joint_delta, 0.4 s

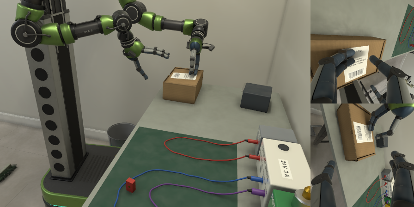R joints -21 -26 128 7 -86 22, 411 -99 149, 78 15 -60, 62 -15 77, 126, tips 0 -75 145, 12 74 147, -12 74 147. L joints -8 23 64 70 -89 85, 574 -27 114, -6 -50 -87, -15 -85 50, 34, tips 0 26 146, 12 -26 147, -12 -25 146. Torso joints 739. Base. Camera 551 -1146 504, -12 88 -45, 99 14 2

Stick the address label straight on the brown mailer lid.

R500502499500499500500t500500500i500500500m500499500 L518502496499486491500t500500500i500500500m500499501 B500500500
